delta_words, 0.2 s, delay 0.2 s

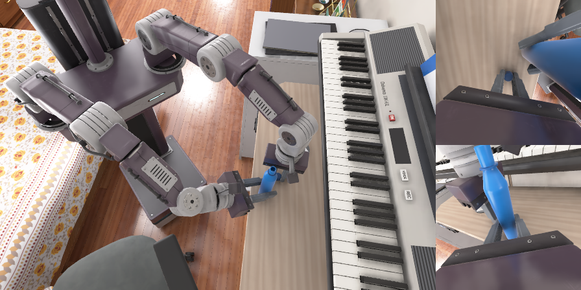R 124 708 265, 83 47 30, 35 0 -94, 32. L 165 749 319, 0 100 0, -96 0 28, 20. Camera 762, -3 87 50, 100 3 0

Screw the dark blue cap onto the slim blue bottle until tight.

R right 0 close 10 L up 5 close 20
